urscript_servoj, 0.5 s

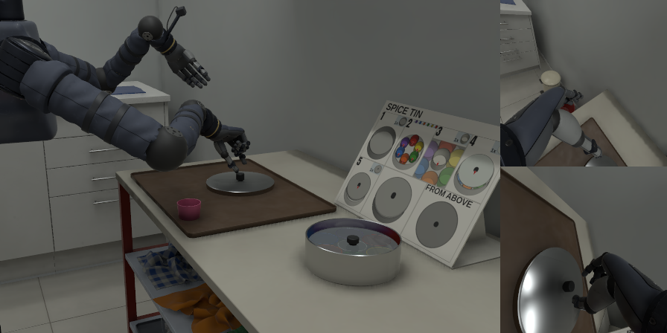R joints 57 25 -74 97 19 -62 21, 614 -25 67, 43 -23 -87, 67 73 14, 27, tips 15 18 124, 15 75 125, 6 44 74, -10 40 66, -22 39 60. L joints 60 41 -40 119 33 -109 136, 589 218 289, 63 -43 -65, -31 -90 29, 96, tips 15 12 123, 21 -106 124, 4 -106 125, -13 -107 122, -28 -104 102. Torso joints 725. Base. Camera 92 -1460 501, 35 90 -28, 93 -36 0
servoj([1.0012, 0.4281, -1.2853, 1.6984, 0.3285, -1.0807, 0.3748]) # right
rq_move(184) # right
set_thumb([0.015, 0.018, 0.124]) # right
set_index([0.015, 0.075, 0.125]) # right
set_middle([0.006, 0.044, 0.074]) # right
set_ring([-0.010, 0.040, 0.066]) # right
set_little([-0.022, 0.039, 0.060]) # right
servoj([1.0431, 0.7087, -0.6953, 2.0795, 0.5781, -1.9028, 2.3733]) # left
rq_move(0) # left
set_thumb([0.015, 0.012, 0.123]) # left
set_index([0.021, -0.106, 0.124]) # left
set_middle([0.004, -0.106, 0.125]) # left
set_ring([-0.013, -0.107, 0.122]) # left
set_little([-0.028, -0.104, 0.102]) # left
set_torso([0.725])
set_base([0.000, 0.000, 0.0000])

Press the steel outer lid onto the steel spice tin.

servoj([0.9677, 0.4219, -1.3185, 1.6561, 0.2761, -1.0253, 0.4075]) # right
rq_move(215) # right
set_thumb([0.015, 0.026, 0.124]) # right
set_index([0.015, 0.066, 0.125]) # right
set_little([-0.021, 0.039, 0.060]) # right
set_base([0.000, 0.000, 0.0004])
